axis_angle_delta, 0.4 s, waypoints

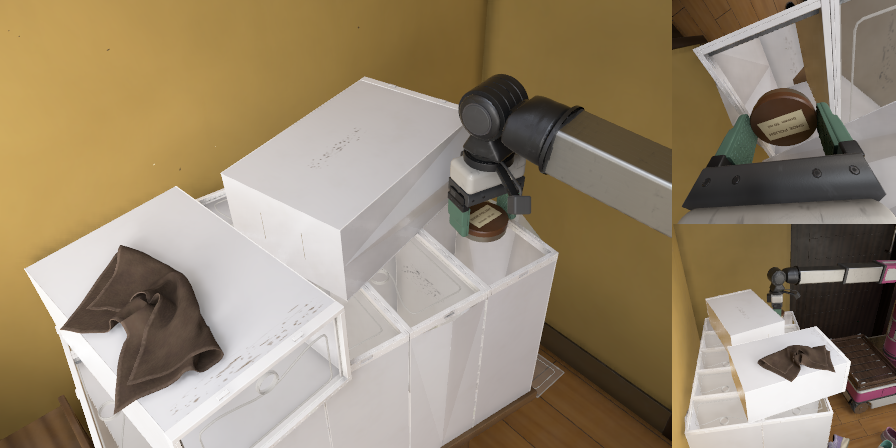R 923 133 847, 0 0 -100, 24 97 0, 73. Camera 451 713 1461, 64 -42 -64, -61 -79 -8

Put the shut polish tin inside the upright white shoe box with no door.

position: 3.7 -0.6 -14.3; rotation: -0.27 -0.83 -0.48 3.1; gripper: 6.3
